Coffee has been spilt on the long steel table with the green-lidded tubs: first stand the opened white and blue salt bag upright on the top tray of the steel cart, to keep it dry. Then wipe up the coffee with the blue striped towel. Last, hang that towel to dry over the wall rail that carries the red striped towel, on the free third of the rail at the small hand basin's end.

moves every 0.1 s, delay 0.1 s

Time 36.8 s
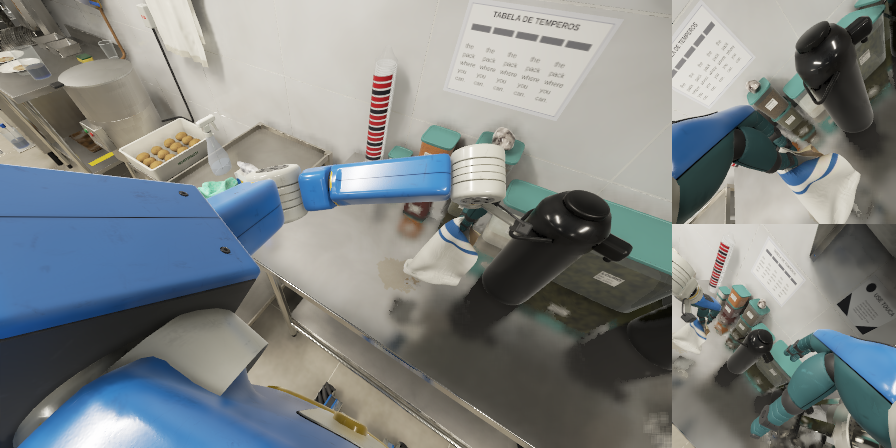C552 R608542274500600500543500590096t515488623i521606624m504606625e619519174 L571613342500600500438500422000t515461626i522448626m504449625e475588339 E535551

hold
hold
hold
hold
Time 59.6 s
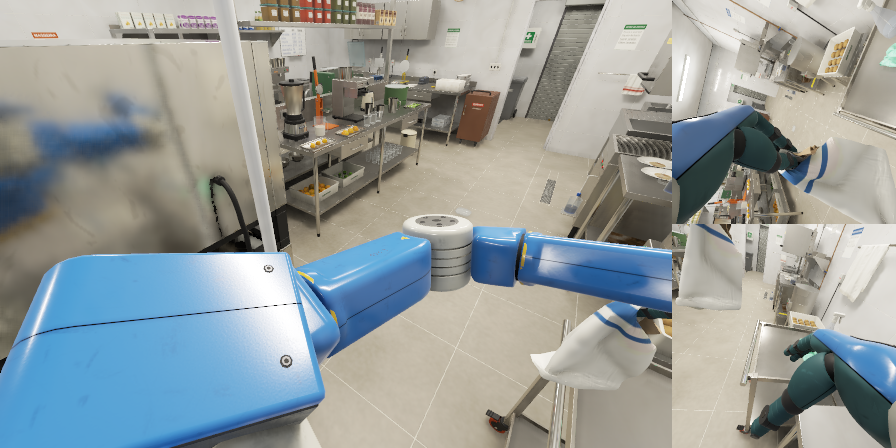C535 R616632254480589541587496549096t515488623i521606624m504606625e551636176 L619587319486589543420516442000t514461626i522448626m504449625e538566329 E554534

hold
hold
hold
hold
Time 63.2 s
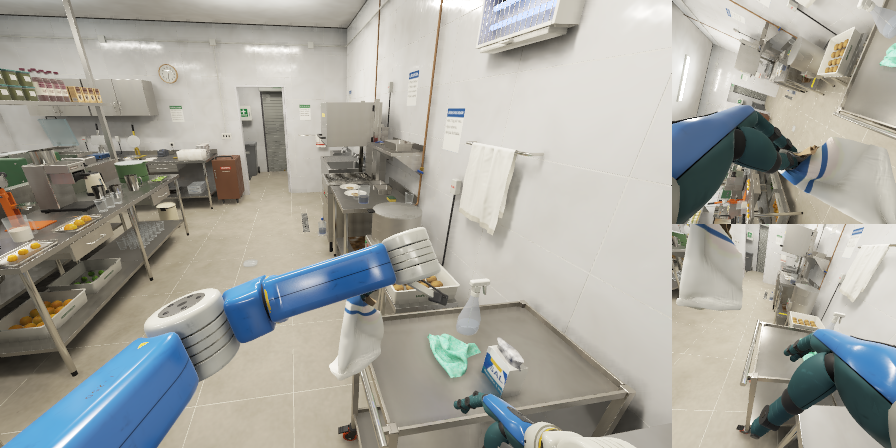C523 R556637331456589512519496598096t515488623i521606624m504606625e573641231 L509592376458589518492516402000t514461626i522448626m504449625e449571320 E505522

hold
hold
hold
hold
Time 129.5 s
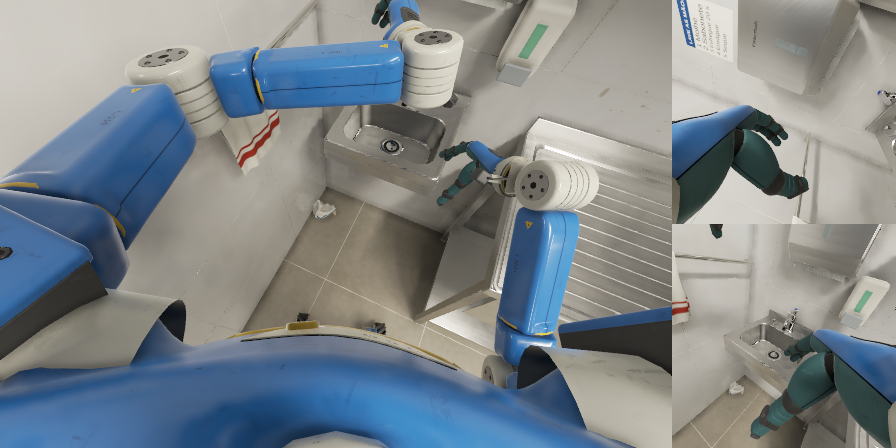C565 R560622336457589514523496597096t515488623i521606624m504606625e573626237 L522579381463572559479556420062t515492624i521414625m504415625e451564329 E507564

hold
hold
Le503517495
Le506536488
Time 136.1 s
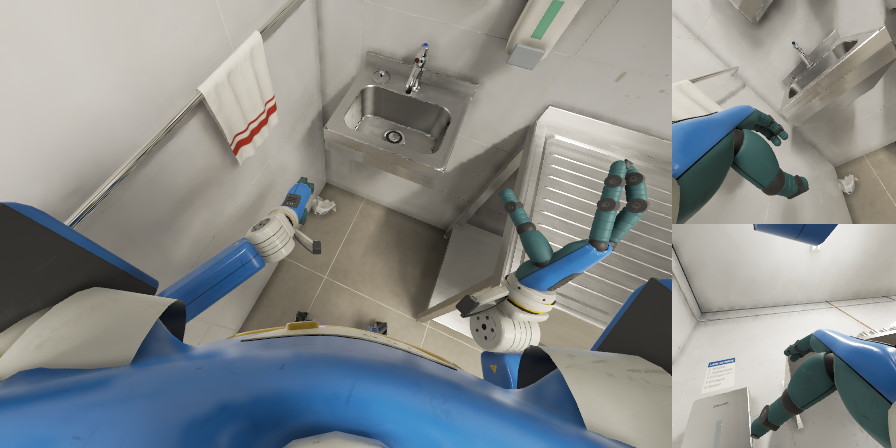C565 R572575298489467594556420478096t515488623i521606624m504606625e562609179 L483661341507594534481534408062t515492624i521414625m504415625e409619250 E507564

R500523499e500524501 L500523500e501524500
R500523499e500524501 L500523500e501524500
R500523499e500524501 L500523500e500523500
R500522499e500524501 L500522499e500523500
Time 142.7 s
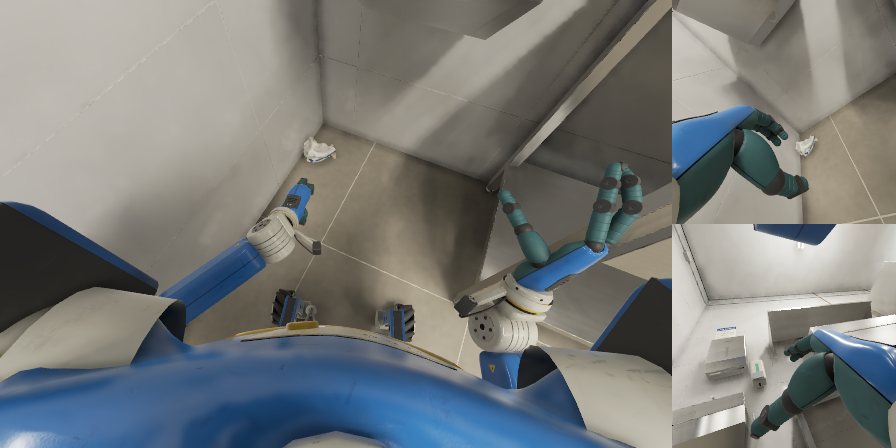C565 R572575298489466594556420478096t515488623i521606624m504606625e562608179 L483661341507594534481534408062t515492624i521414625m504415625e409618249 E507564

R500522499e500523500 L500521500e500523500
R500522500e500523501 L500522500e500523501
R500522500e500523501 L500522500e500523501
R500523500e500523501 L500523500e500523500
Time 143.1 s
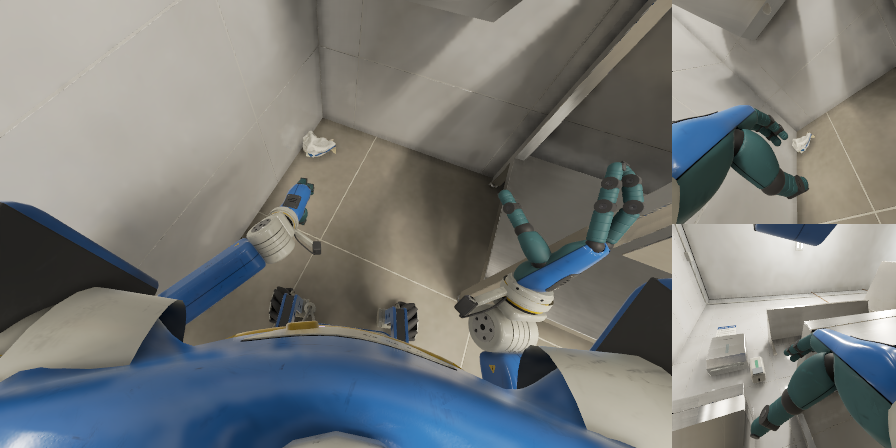C565 R572575298489467594556420478096t515488623i521606624m504606625e562608179 L483661341507594534481534408062t515492624i521414625m504415625e409617250 E507564

R500521499e500523500 L500521500e500522500
R500520499e500523500 L500520500e500523500
R500522499e500523500 L500522499e500523500
R500523500e500523501 L500523500e501523500
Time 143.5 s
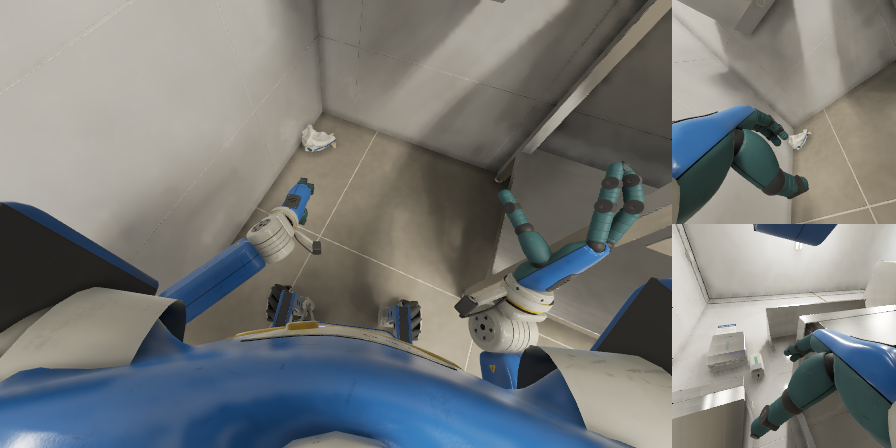C565 R572574298489466594556420478096t515488623i521606624m504606625e562608179 L483661341507594534481534408062t515492624i521414625m504415625e409617250 E507564

R500522500e500523501 L500522500e500522500
R500521500e500523501 L500521500e500523500
R500522499e500523500 L500521499e500523500
R500522499e500523500 L500522499e500523500
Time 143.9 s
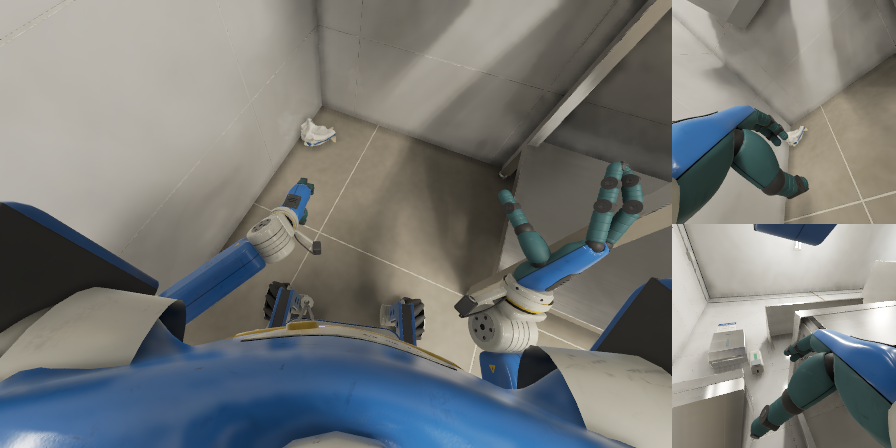C565 R572575298489467594556420478096t515488623i521606624m504606625e562608179 L483661341507594534481534408062t515492624i521414625m504415625e409617250 E507564

R500522500e500523500 L500522500e500523500
R500520500e500523501 L500520500e500523501
R501517500e500523500 L500517500e499522502
R500513499e500520500 L500513500e499519502
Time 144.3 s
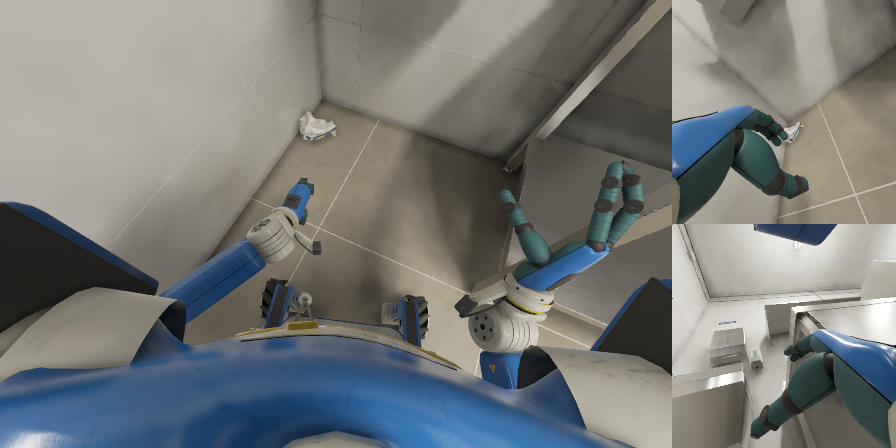C565 R572574298489466594556420478096t515488623i521606624m504606625e562608179 L483660341507594534481534408062t515492624i521414625m504415625e409617250 E507564

R500509499e500514500 L500509500e499513501
R500505500 L500505500
hold
hold
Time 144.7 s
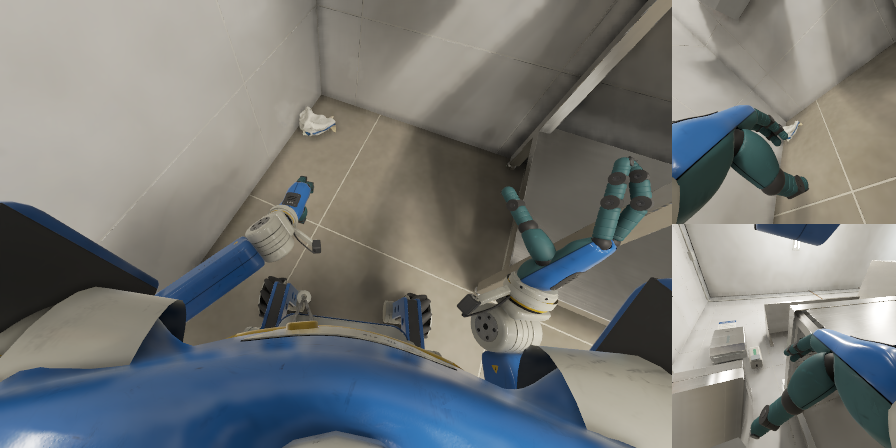C565 R572573298489467594556420478096t515488623i521606624m504606625e562609179 L483659341507594534481534408062t515492624i521414625m504415625e409618250 E507564

R500500499
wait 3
Le509506490
Le522511477
Le531513469
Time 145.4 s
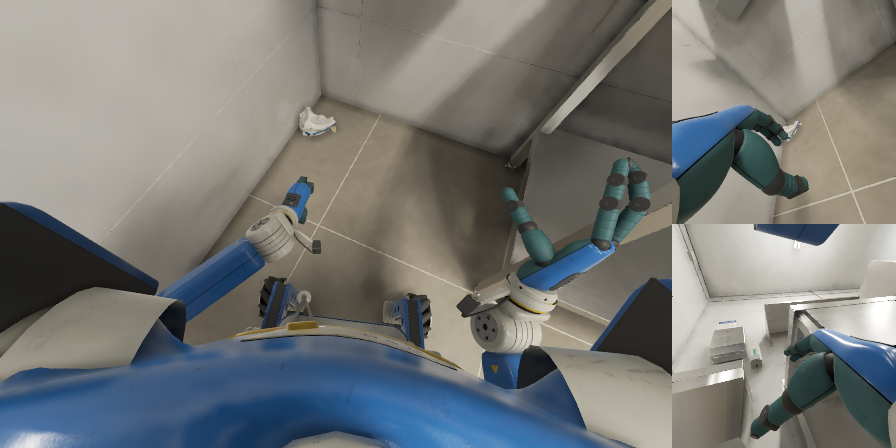C565 R572573298489467594556420478096t515488623i521606624m504606625e562609179 L483659341507594534481534408062t515492624i521414625m504415625e410619249 E507564

Le535511469
Le536510471
Le538508473
Le533505478
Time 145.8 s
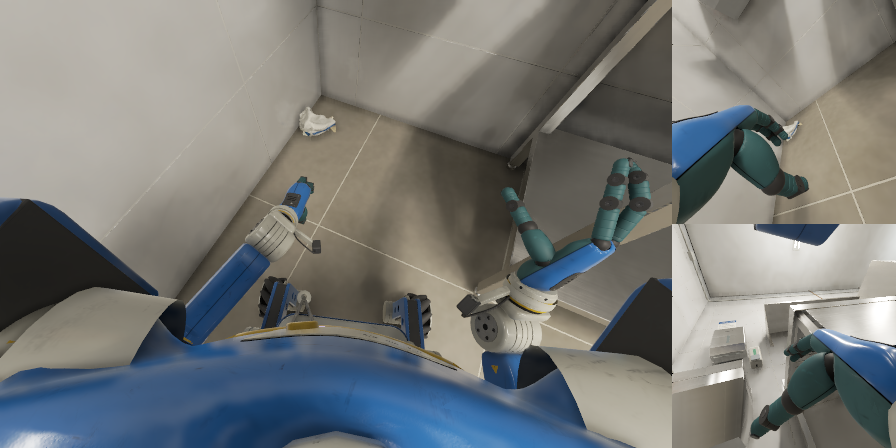C565 R572573298489467594556420478096t515488623i521606624m504606625e562609179 L483659341507594533481534408062t515492624i521414625m504415625e426624234 E507564

hold
hold
hold
hold
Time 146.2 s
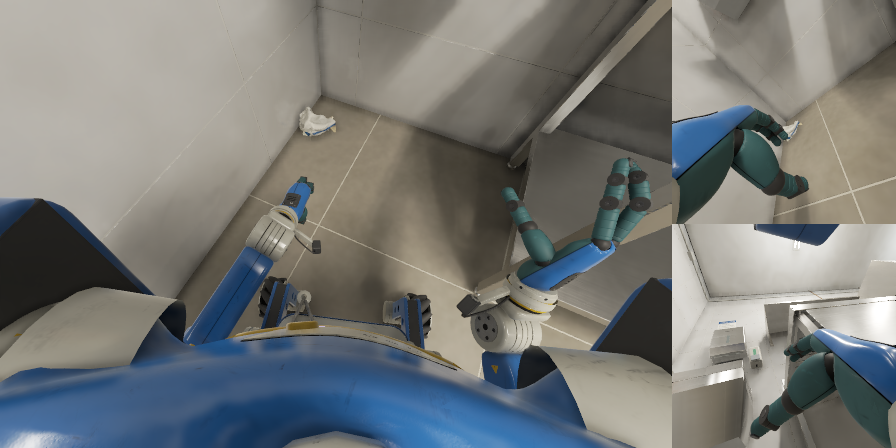C565 R572573298489467594556420478096t515488623i521606624m504606625e562609179 L483659341507594534481534408062t515492624i521414625m504415625e431625231 E507564

B503501499
B514505498
B528510496
B541514494
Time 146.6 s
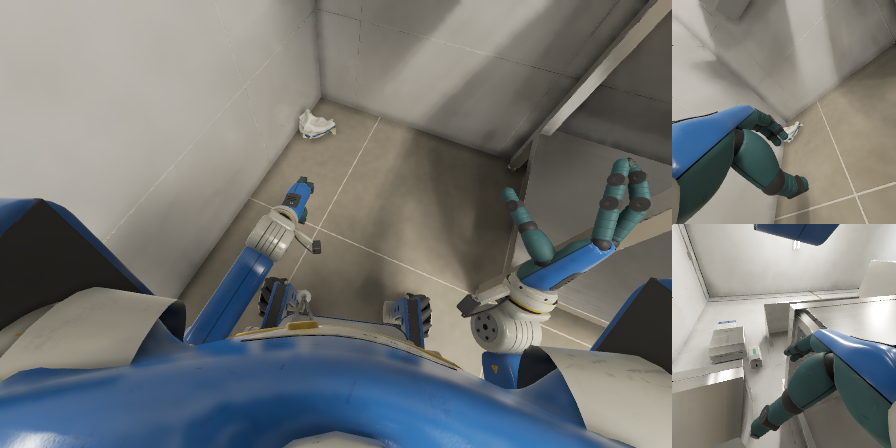C565 R572573299489466594556420478096t515488623i521606624m504606625e562609178 L482659342507594534481535408062t515492624i521414625m504415625e431625230 E507564

B550517492
B554518492
B554518492
B549516492
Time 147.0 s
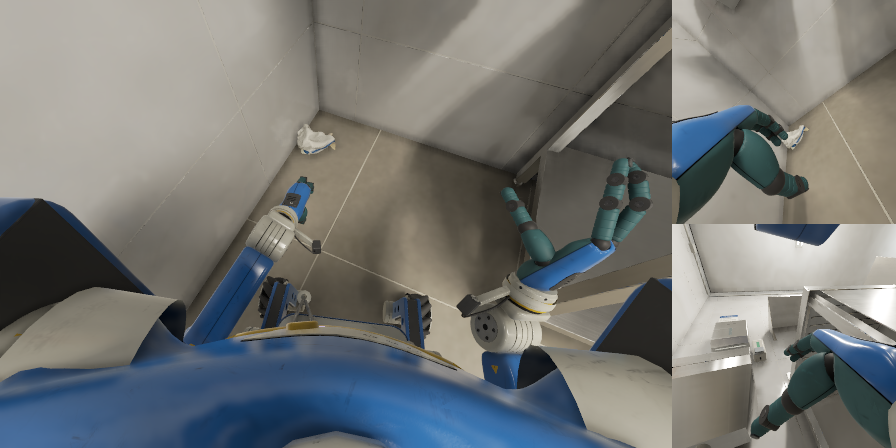C565 R572573298489467594556420478096t515488623i521606624m504606625e562609176 L483659341507594534481534408062t515492624i521414625m504415625e432625228 E507564

L500499499 B540513494
B528509496
B513504498
B508501497
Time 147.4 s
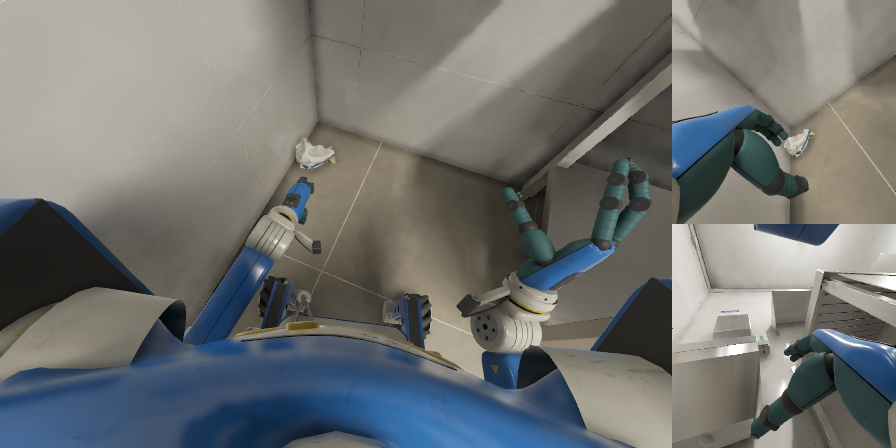C565 R572573298489467594556420478096t515488623i521606624m504606625e562609178 L483660341507594533481534408062t515492624i521414625m504415625e431625230 E507564

B514500494
B528500489
B541500485
B551499481
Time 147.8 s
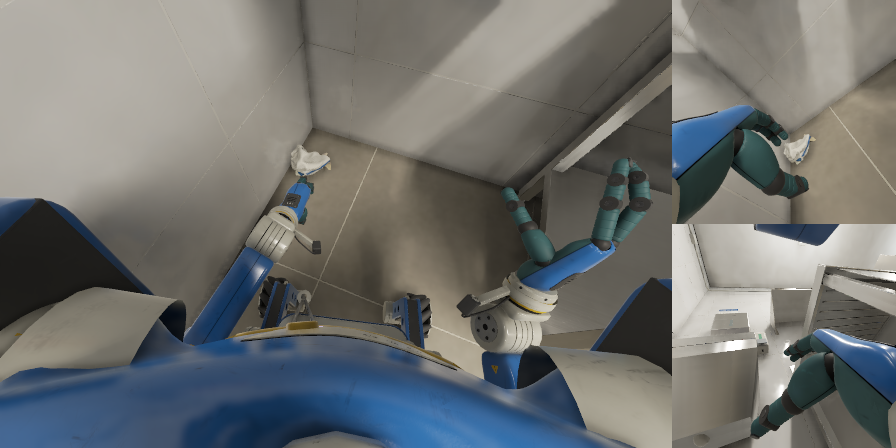C565 R572573298489466594556420478096t515488623i521606624m504606625e562609178 L483659341507594534481535408062t515492624i521414625m504415625e431625229 E507564

B557499479
B562499477
B564499476
B562499476
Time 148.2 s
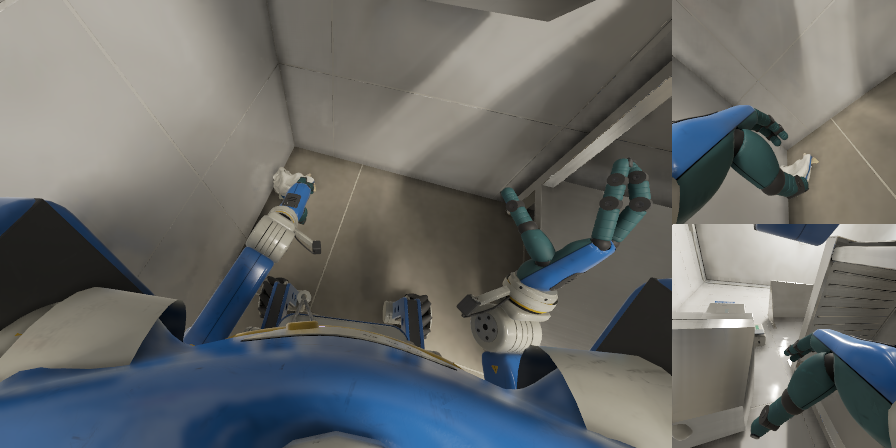C565 R572573298489467594556420478096t515488623i521606624m504606625e562609176 L483659341507594534481534408062t515492624i521414625m504415625e431625227 E507564

B558499478
B551499481
B543499484
B532499488
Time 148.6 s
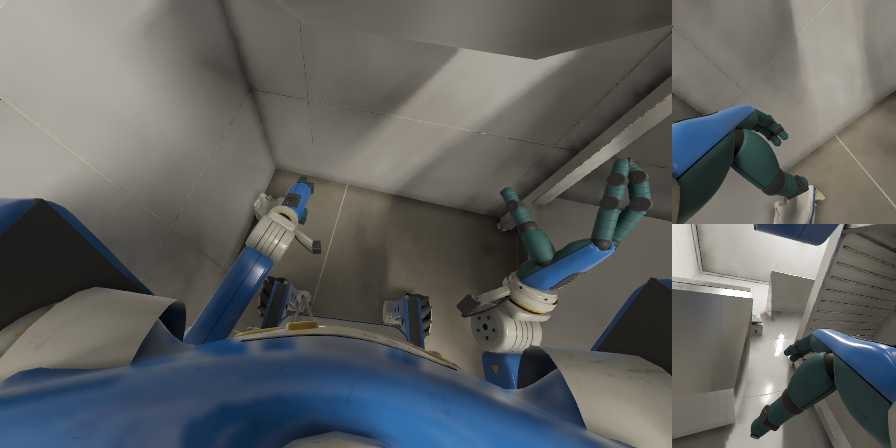C565 R572573298489467594556420478096t515488623i521606624m504606625e562609177 L483659341507594533481534408062t515492624i521414625m504415625e431625228 E507564

B519500493
hold
hold
hold
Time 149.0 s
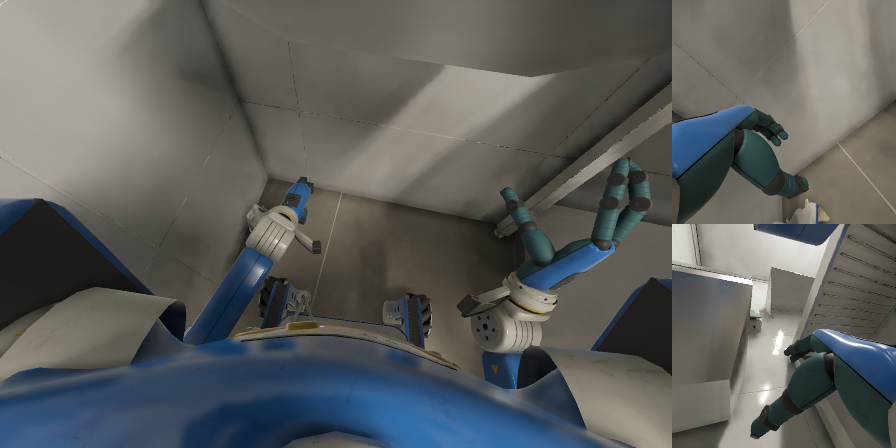C565 R572573298489467594556420478096t515488623i521606624m504606625e562609179 L483659341507594533481534408062t515492624i521414625m504415625e431625231 E507564

hold
hold
L496511504498501504500t500496500i500503500m500502500
L491524508496501508500t500494500i500506500m500505500
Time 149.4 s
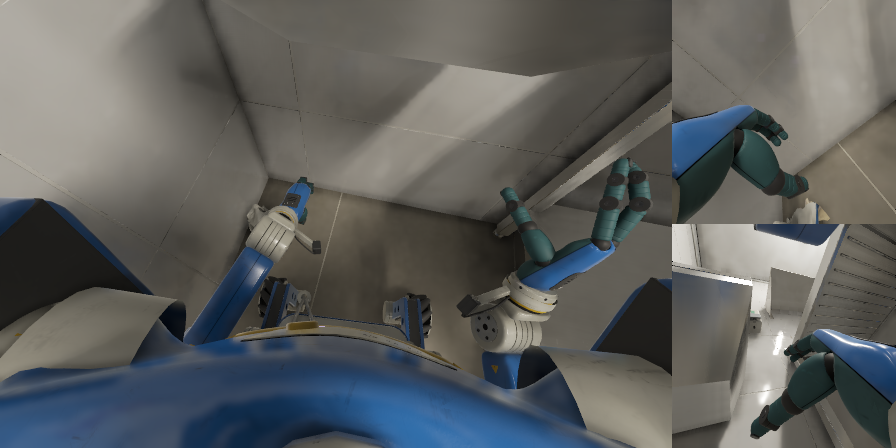C565 R572573298489467594556420478096t515488623i521606624m504606625e562609179 L483660341507594534481534408062t515492624i521414625m504415625e431625231 E507564

L487535512495502511500
L486540513495502513500t500495500i500505500m500505500
L485543514494502514500t500496500i500504500m500505500
L486543514494502514500t500493500i500505500m500502500
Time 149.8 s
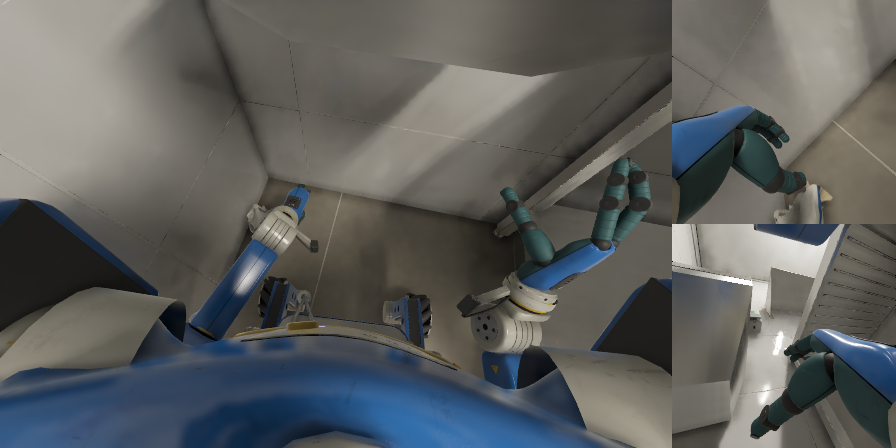C565 R572573298489467594556420478096t515488623i521606624m504606625e562609179 L477674346492596527474524407049t515485624i521421625m504421625e430626238 E507564

L485543514494502514500t500498500i500501500m500502500
L485543514494503513500t501491499i500507499m500504499
L486542514493503513500t500502500i500499500m500501500
L487539512494502512500e503498534
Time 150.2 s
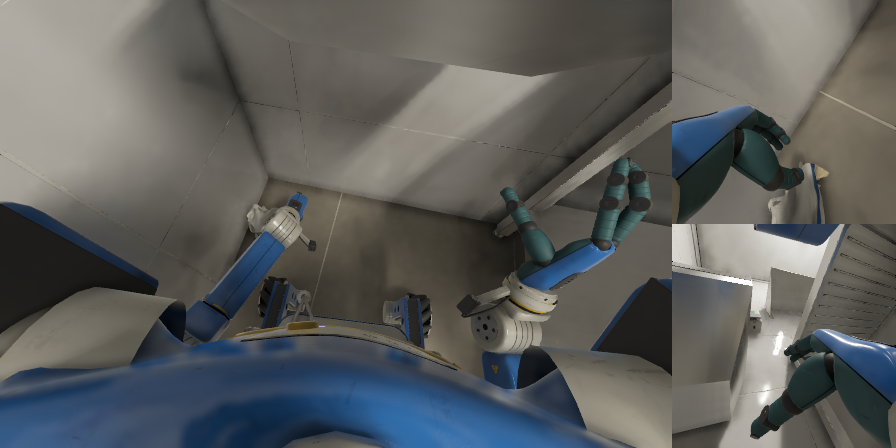C565 R572573298489467594556420478096t515488623i521606624m504606625e562609179 L470692351475595520468511406038t516479624i521427625m504425625e433626249 E507564

L490531510495501510500e499496532
L491522508497501508500e499497524
L495511504e501498513
Le501499504
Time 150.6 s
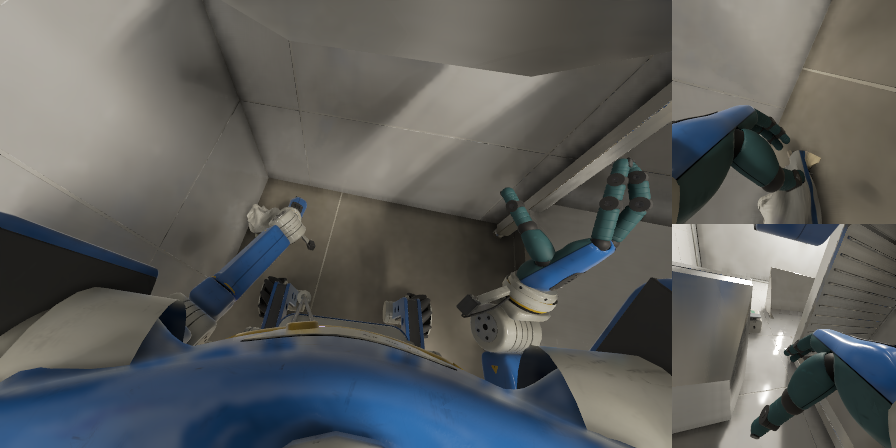C565 R572573298489467594556420478096t515488623i521606624m504606625e562609179 L466704355462591514465500406044t515483624i521423625m504424625e434625261 E507564

L500499500
hold
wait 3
Le508503495
Le516505490
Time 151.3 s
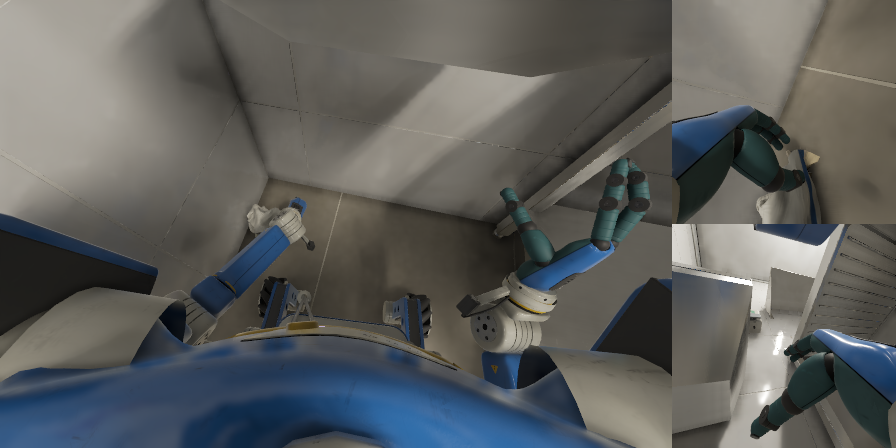C565 R572573298489467594556420478096t515488623i521606624m504606625e562609179 L466705355462591514465500406045t515483624i521423625m504424625e434625262 E507564

Le521505487
Le517503491
hold
hold
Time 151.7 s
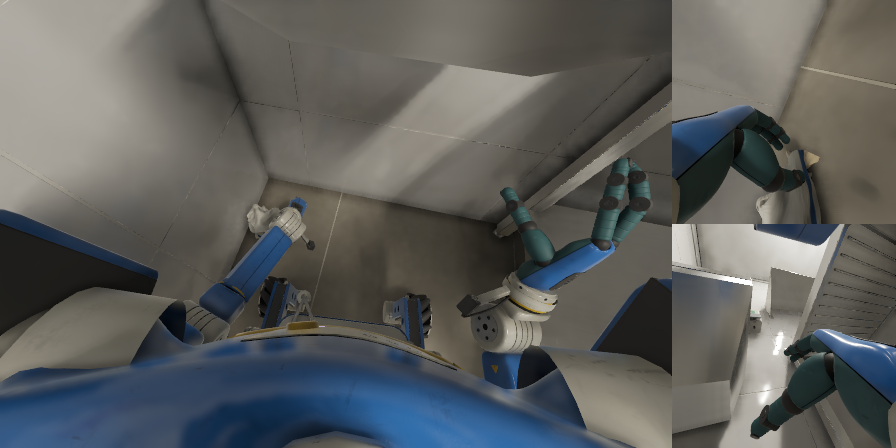C565 R572573298489467594556420478096t515488623i521606624m504606625e562609179 L466705355462591514465500406045t515483624i521423625m504424625e440627258 E507564

hold
L500509500498504500500e492499508
L500518500497508501500e485496517
L499522500496510501500e482494522
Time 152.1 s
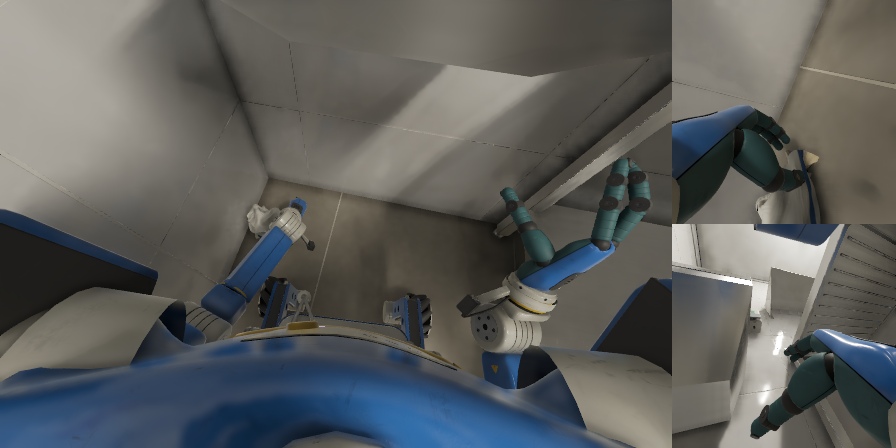C565 R572573298489467594556420478096t515488623i521606624m504606625e562609179 L466706355462592514463500407045t515483624i521423625m504424625e440627258 E507564

L499519500497509500500e485493521
L499511500498506500500e490495514
hold
L501499500
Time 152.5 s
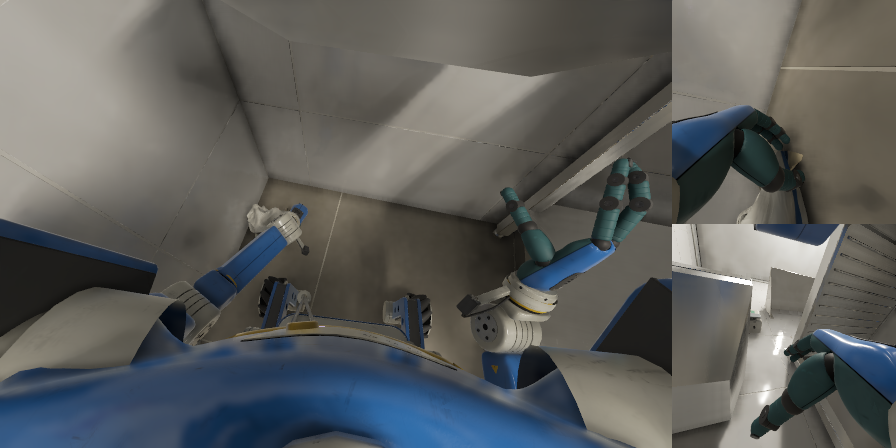C565 R572573298489467594556420478096t515488623i521606624m504606625e562609179 L465714355463592515453495412045t515483624i521423625m504424625e435624266 E507564

hold
hold
L500500500
L500502500
L500504500
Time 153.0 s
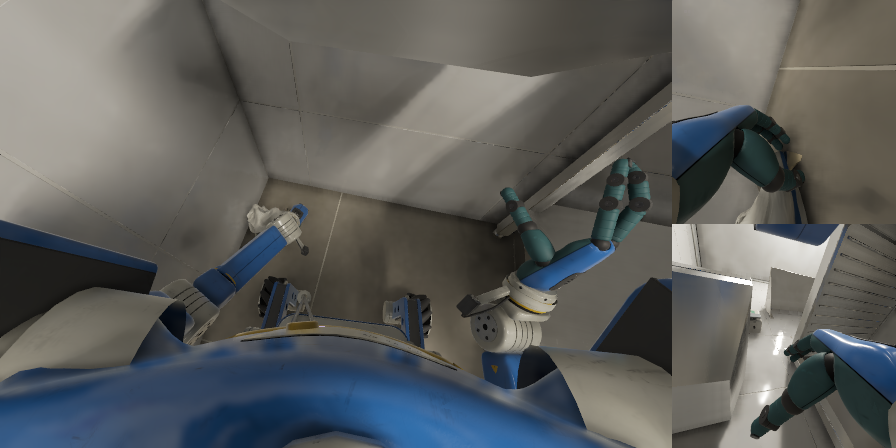C565 R572573298489467594556420478096t515488623i521606624m504606625e562609179 L465714355463592515452495412045t515483624i521423625m504424625e435624266 E507564

L500505500
L501505500500500499500
L500505499
L499498499
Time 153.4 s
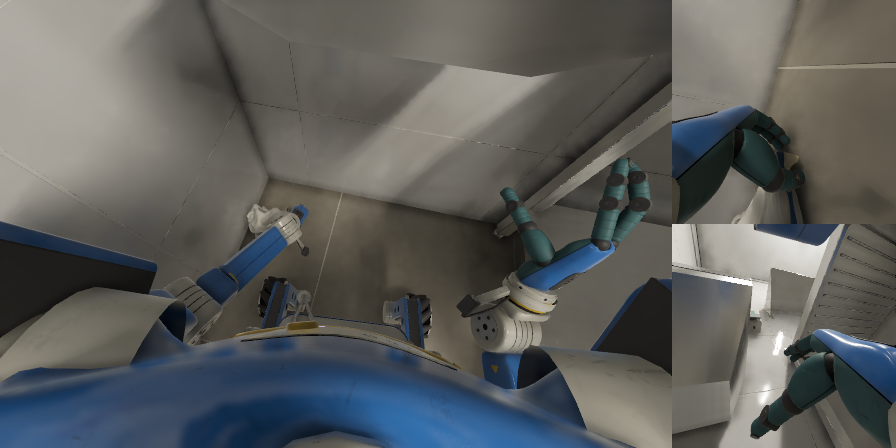C565 R572573298489466594556420478096t515488623i521606624m504606625e562609179 L466716356464592515452496412044t515483624i520425625m504424625e436624267 E507564

L499498498499500501500
Li502498501
Li501499500
hold
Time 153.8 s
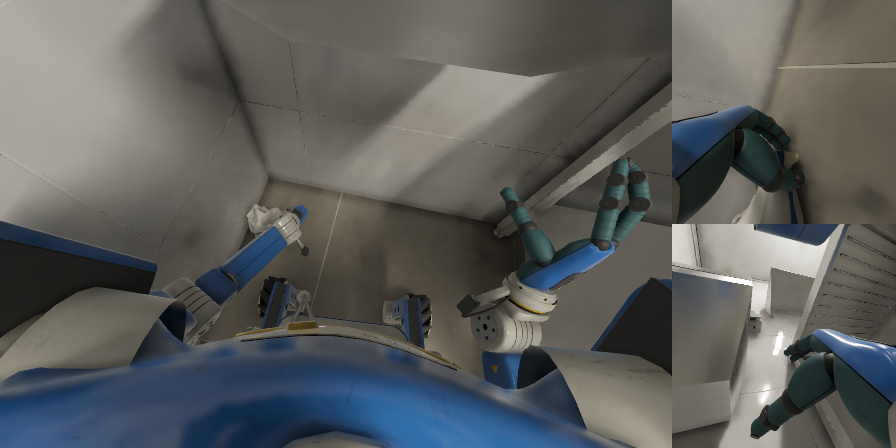C565 R572573298489467594556420478096t515488623i521606624m504606625e562609179 L465715355463592515452495412045t515483624i521423625m504424625e435624267 E507564

hold
L499499500502501498500
L498499500505502496500i500499501
L497499500506503495500i500500501
L498499499505503495500i500501500
L499499500504502497500
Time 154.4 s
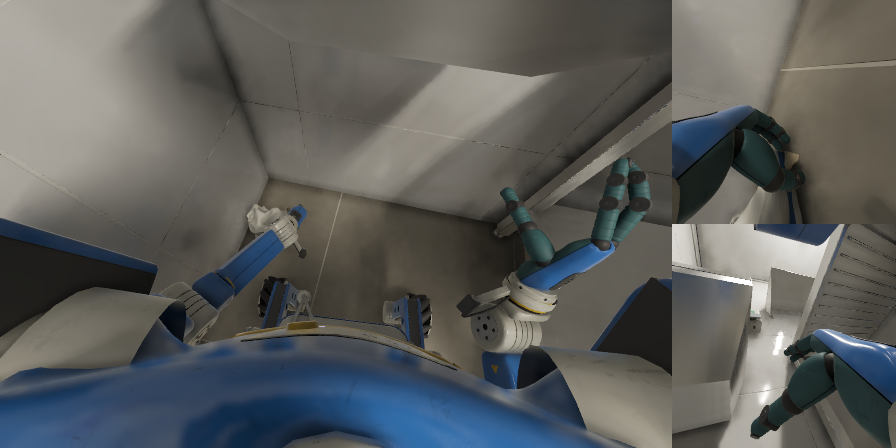C565 R572573298489467594556420478096t515488623i521606624m504606625e562609179 L465716355468592520450501413045t515483624i521422626m504424625e434625265 E507564

L499499500
hold
hold
hold
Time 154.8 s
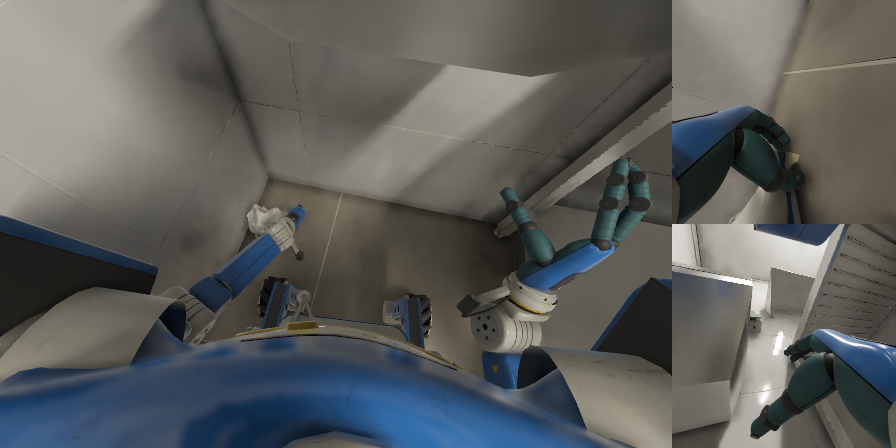C565 R572573298489467594556420478096t515488623i521606624m504606625e562609179 L465716355471593524449506414045t515483624i521424625m504424625e434625263 E507564

L500499500
L500501500
L500503500
L500504500
L500499500t501499500
hold
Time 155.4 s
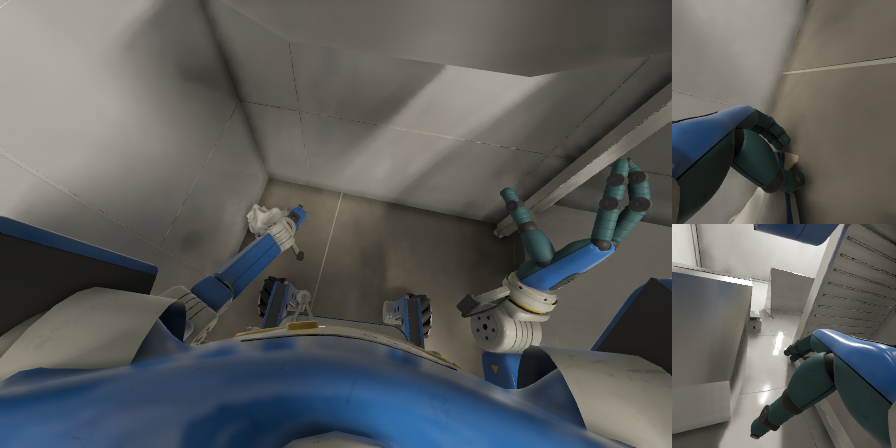C565 R572573298489466594556420478096t515488623i521606624m504606625e562609179 L465716356470592524449506414046t514485624i521424625m504424625e434625264 E507564

Lt501498500
hold
Lt501498501
hold
Lt501496500i500504500m500503500
L499499499t501493500i500505500m500505500
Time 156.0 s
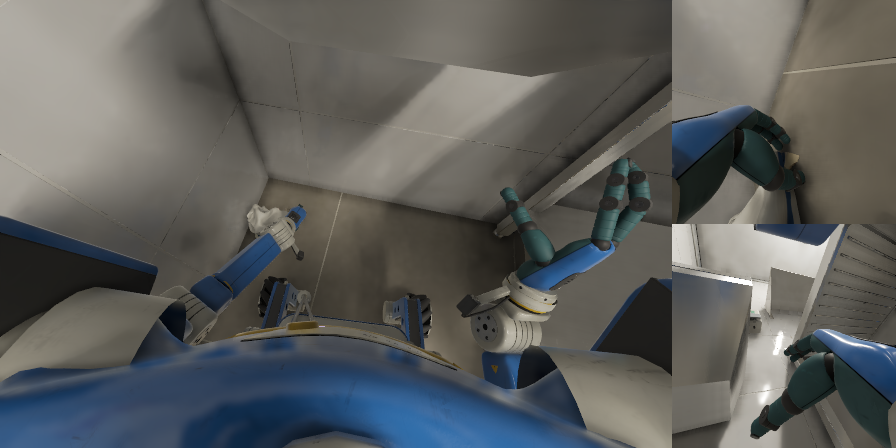C565 R572573298489467594556420478096t515488623i521606624m504606625e562609179 L465716355470593524449506414045t515484625i521424625m504424625e434625264 E507564

Li500505500
Lt500494500i500505500m500505500
Lt500494499i500505500m500505500
Lt500494499i500505500m500505500
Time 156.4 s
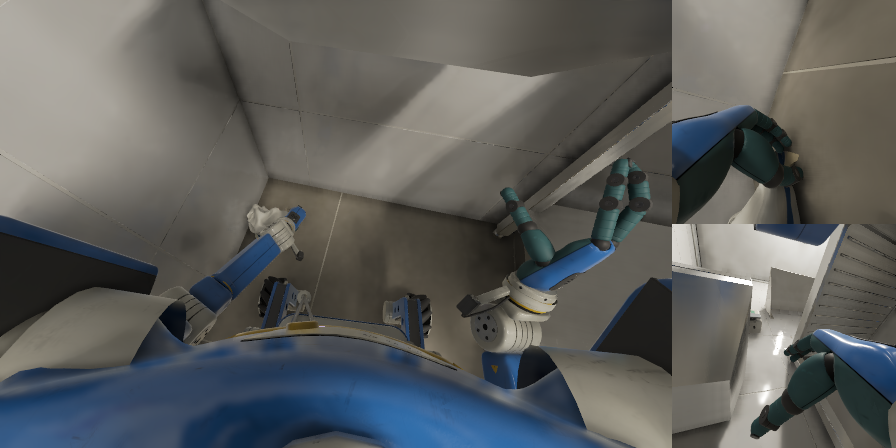C565 R572573298489467594556420478096t515488623i521606624m504606625e562609179 L465716355470593524449506414032t515478625i521431625m504430625e434625263 E507564

Lt500495500i500505500m500505500
Lt500496500i500505500m500505500
Lt500496500i500505500m500505500
L500499500t500496500i500505500m500505500
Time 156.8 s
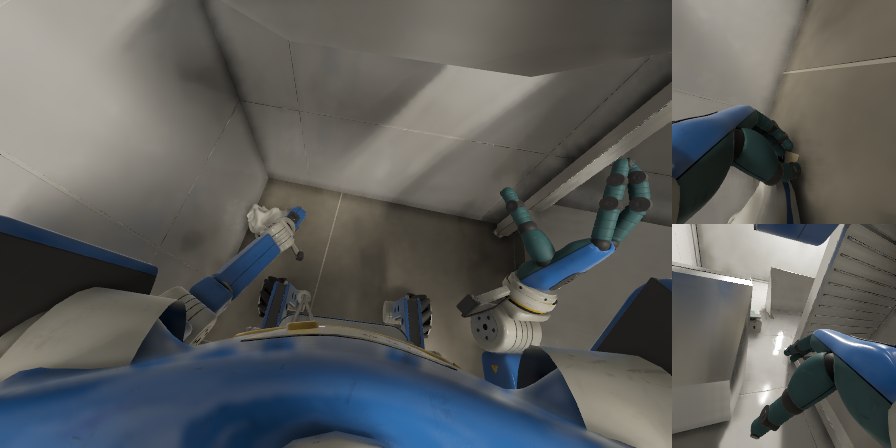C565 R572573298489467594556420478096t515488623i521606624m504606625e562609179 L465716355470593524449506414020t515471624i521437625m504436625e434625263 E507564

Lt500496500i500506500m500505500
Lt500496500i500506500m500505500
Lt500496500i500507500m500505500
Lt500495500i500507499m500505500
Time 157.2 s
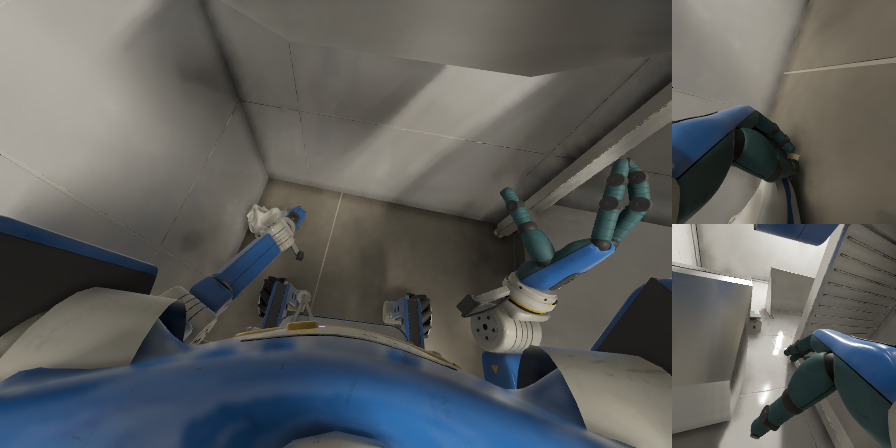C565 R572573298489467594556420478096t515488623i521606624m504606625e562609179 L465716355471593524449506414009t515467624i521442626m504443625e434625263 E507564

Lt500495500i500508499m500505500
Lt500495500i500507499m500505500
Lt500495500i500507498m500505500
Lt500495500m500505500
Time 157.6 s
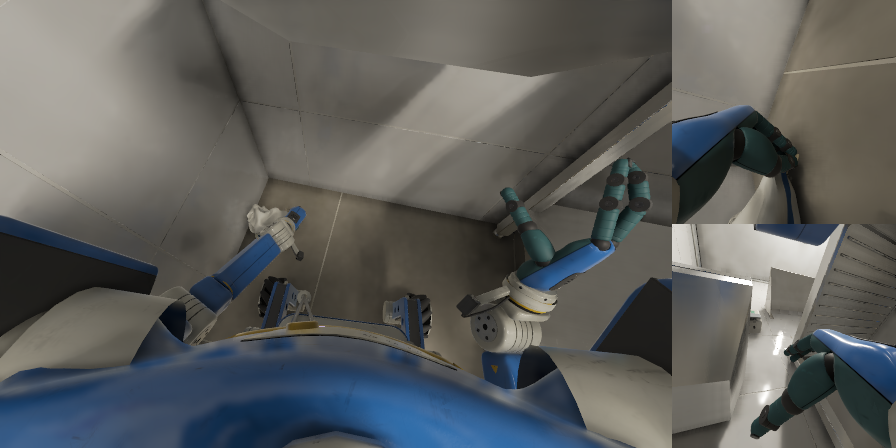C565 R572573298489467594556420478096t515488623i521606624m504606625e562609179 L465716355471593524449506414000t515461625i522449626m504449626e434625263 E507564

Lt500494500m500504500
Lt500493500
Lt500492498i499502499m500502499
L500500500t502481493i498513495m501507496
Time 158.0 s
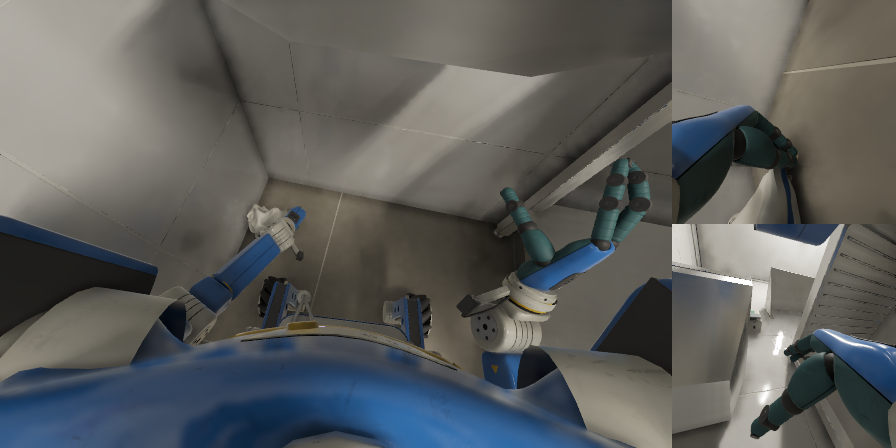C565 R572573298489467594556420478096t515488623i521606624m504606625e562609179 L465716355470593524449506414000t515459626i522450626m504452626e434625263 E507564

Lt504469486i497521491m501511494
Lt505464481i495525487m501512492
Lt505465482i495523488m500512493
hold
hold
